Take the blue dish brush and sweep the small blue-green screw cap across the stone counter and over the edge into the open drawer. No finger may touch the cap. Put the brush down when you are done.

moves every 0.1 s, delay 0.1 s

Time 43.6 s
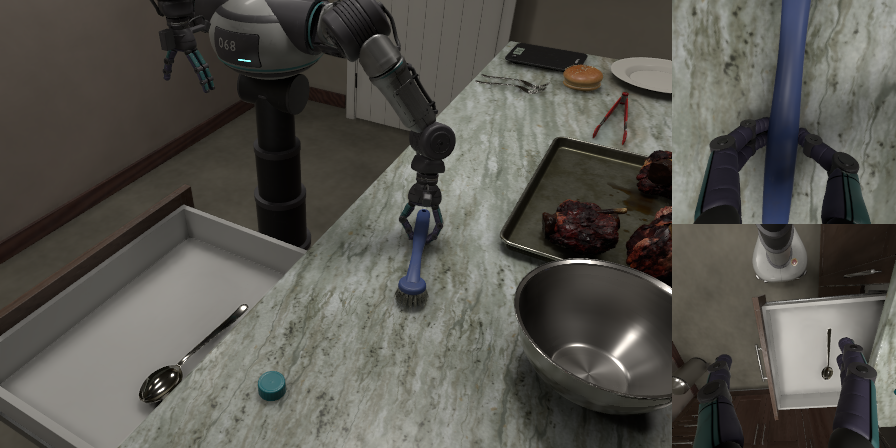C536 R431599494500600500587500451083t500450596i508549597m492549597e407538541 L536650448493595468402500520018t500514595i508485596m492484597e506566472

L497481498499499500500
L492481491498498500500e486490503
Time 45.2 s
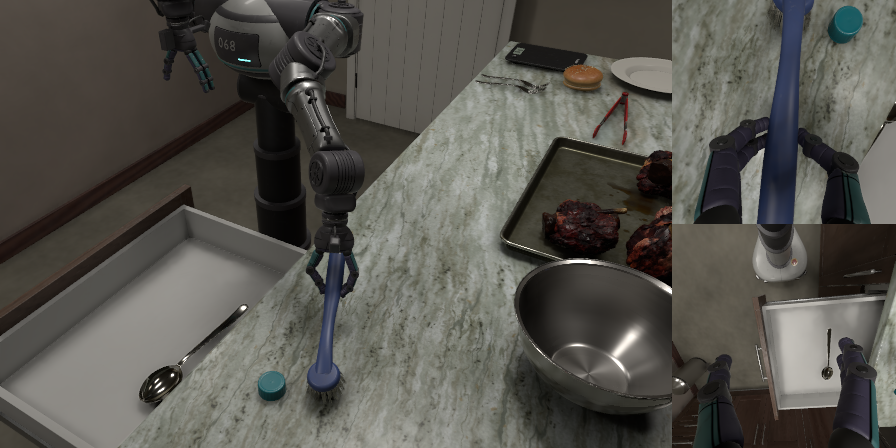C536 R431599494500600500587500451083t500450596i508549597m492549597e407538541 L496642401498591460400501507017t500514595i508485596m492486596e486585470

L495504494i500520491m500514495
L498501497
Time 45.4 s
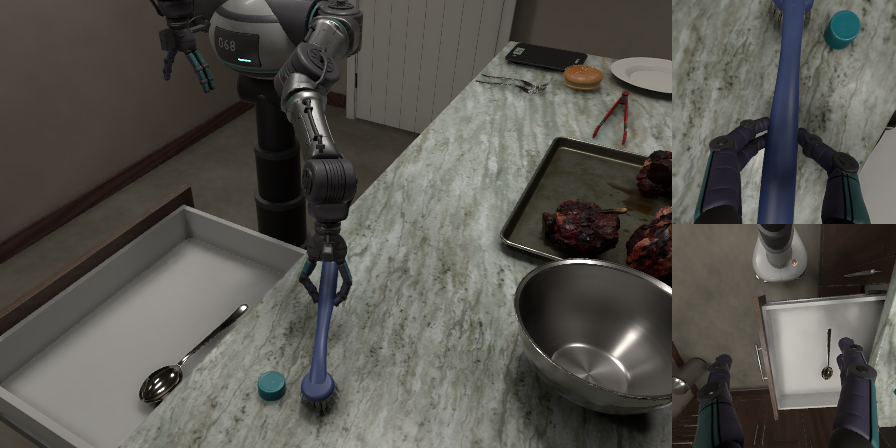C536 R431599494500600500587500451083t500450596i508549597m492549597e407538541 L495643400498591459400500507017t500514595i508485596m492486596e487588470

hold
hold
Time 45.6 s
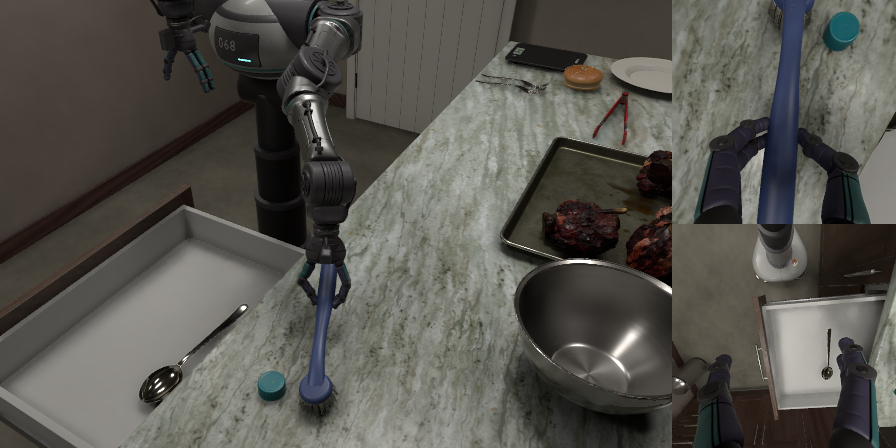C536 R431599494500600500587500451083t500450596i508549597m492549597e407538541 L494643399498591459400500507017t500514595i508485596m492486596e488589470

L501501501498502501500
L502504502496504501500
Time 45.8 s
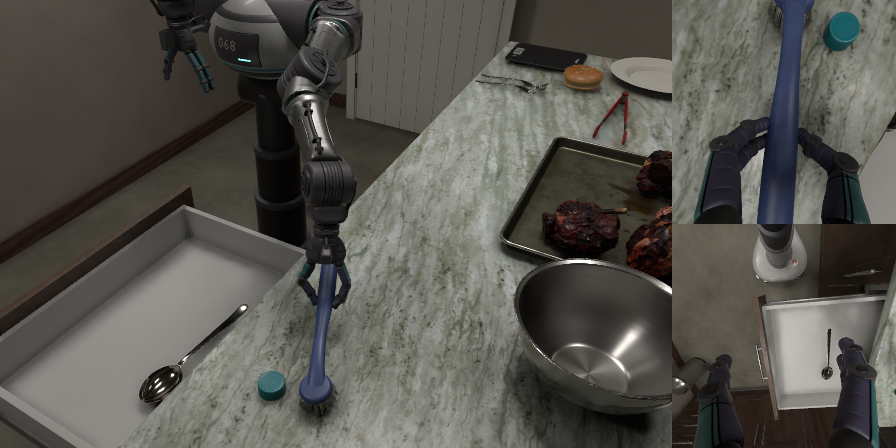C536 R431599494500600500587500451083t500450596i508549597m492549597e407538541 L495643399497591458400500508017t500514595i508485596m492486596e487588470

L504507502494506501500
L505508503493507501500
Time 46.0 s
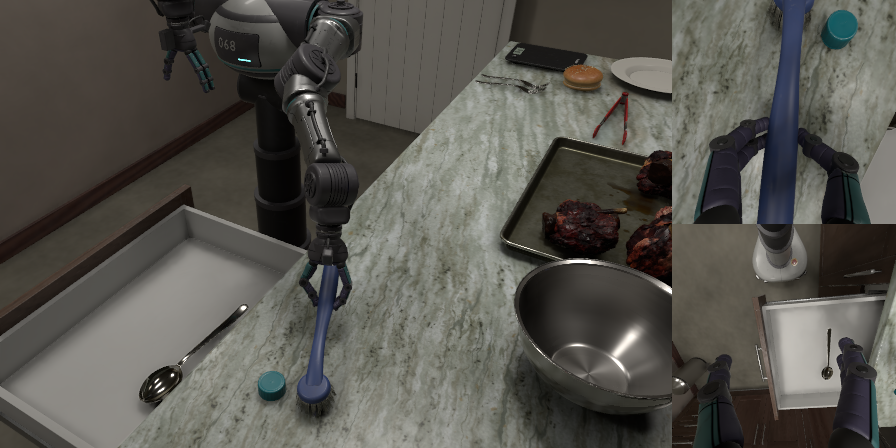C536 R431599494500600500587500451083t500450596i508549597m492549597e407538541 L495645400494589455401500512000t500502590i508495593m492494594e487587470

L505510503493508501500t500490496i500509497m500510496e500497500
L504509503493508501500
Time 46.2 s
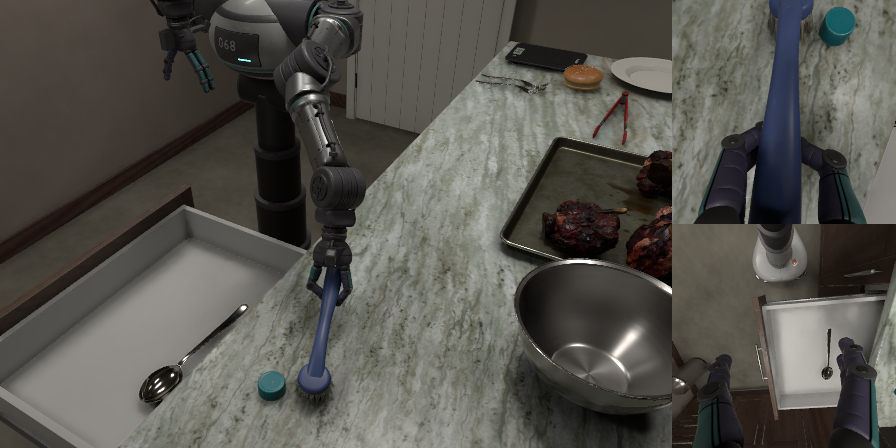C536 R431599494500600500587500451083t500450596i508549597m492549597e407537541 L496647400491586450402500518000t500498588i508498591m492497593e487586470

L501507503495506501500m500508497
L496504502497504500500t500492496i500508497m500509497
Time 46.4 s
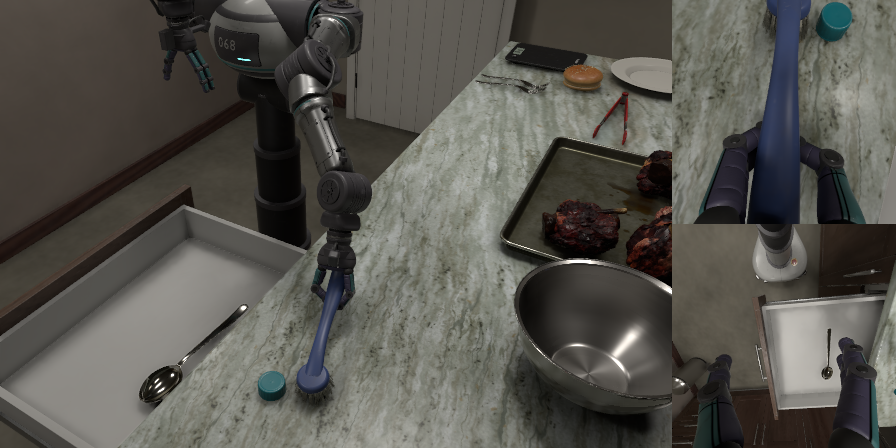C536 R431599494500600500587500451083t500450596i508549597m492549597e407537541 L497649401487584447403500523000t500498590i508498593m492498593e488585470

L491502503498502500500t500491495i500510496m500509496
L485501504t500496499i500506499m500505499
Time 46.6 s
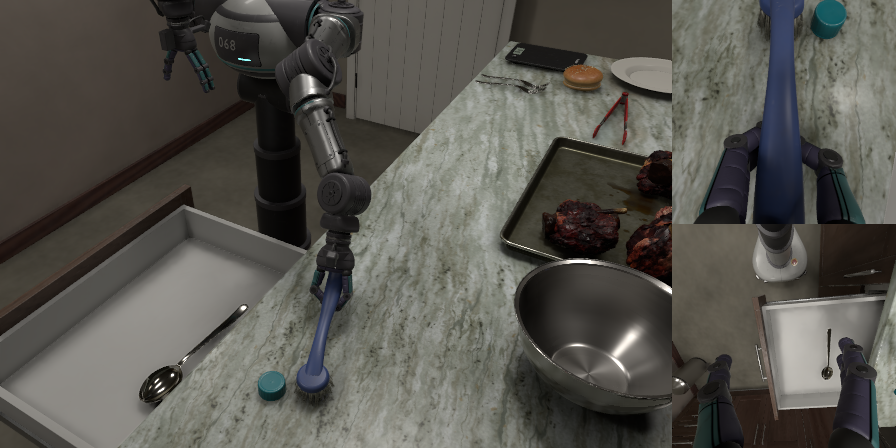C536 R431599494500600500587500451083t500450596i508549597m492549597e407537541 L495649401487583446403500524000t500498590i508499593m492499593e487585470

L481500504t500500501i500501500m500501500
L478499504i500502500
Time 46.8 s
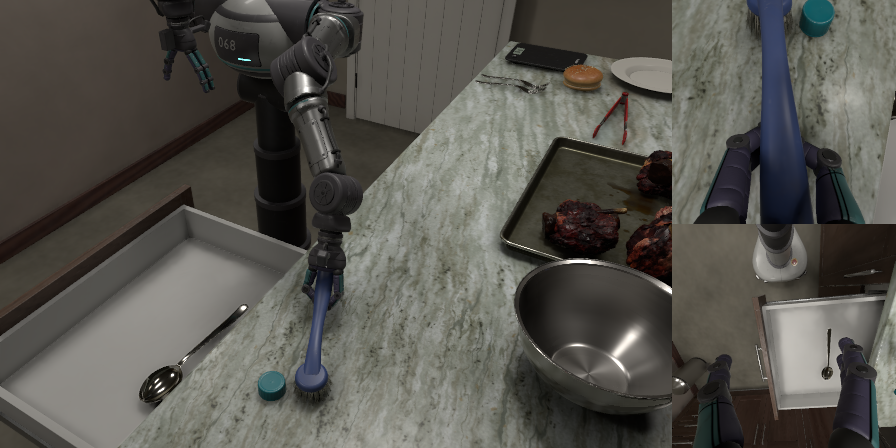C536 R431599494500600500587500451083t500450596i508549597m492549597e407537541 L491650402486583446403500525000t500498592i508498594m492498594e484584471

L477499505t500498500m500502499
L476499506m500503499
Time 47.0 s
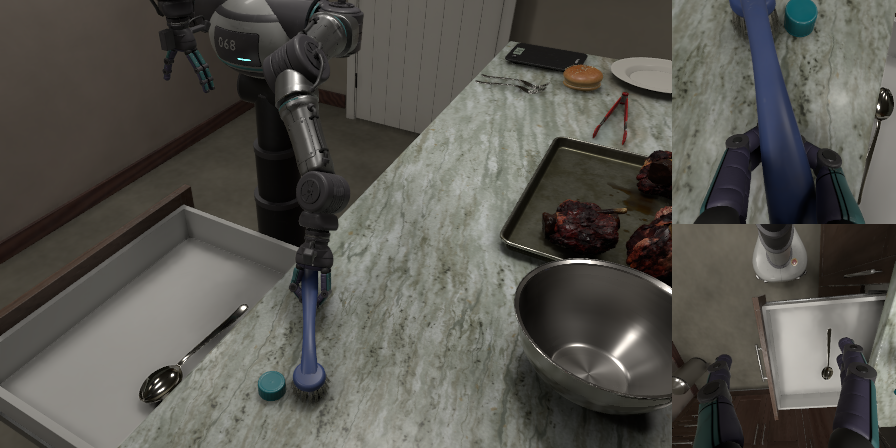C536 R431599494500600500587500451083t500450596i508549597m492549597e407537541 L485649403486583446403500524000t500499592i508497595m492498595e481583472

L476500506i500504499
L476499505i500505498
